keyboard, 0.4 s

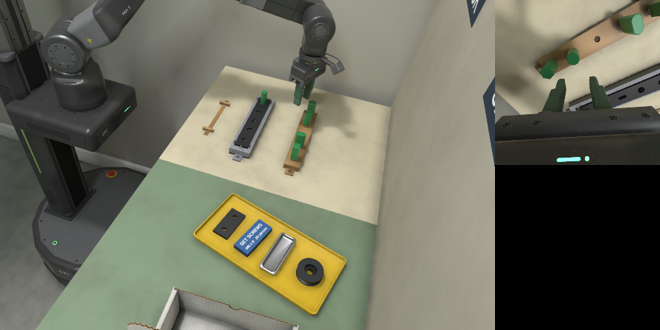R 212 665 933, -1 100 0, -67 0 -75, 36. Base. Camera 773, 6 72 70, 100 -8 0

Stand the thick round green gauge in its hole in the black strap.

> d20 f10 s13 q2
